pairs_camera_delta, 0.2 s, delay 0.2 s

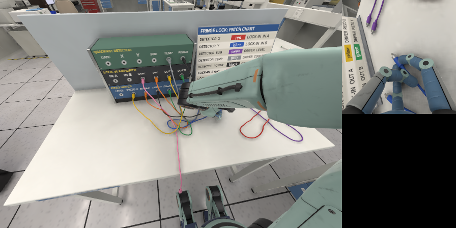R 230 -17 554, 67 16 73, -58 73 37, 18, tips 0 28 109, 11 1 143, -12 1 144. Base. Head -9 49. Camera 1276, 0 -66 -75

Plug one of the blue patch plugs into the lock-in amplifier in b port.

position x=+1 y=-1 z=-1 rotation rx=+0.1 ry=+0.4 rz=-0.4 grip=-15 thumb thumb_x=+0 thumb_y=+2 thumb_z=+0 index index_x=-10 index_y=+1 index_z=-4 middle middle_x=+11 middle_y=+0 middle_z=-4 | head pan=-0.2 tilt=+0.0
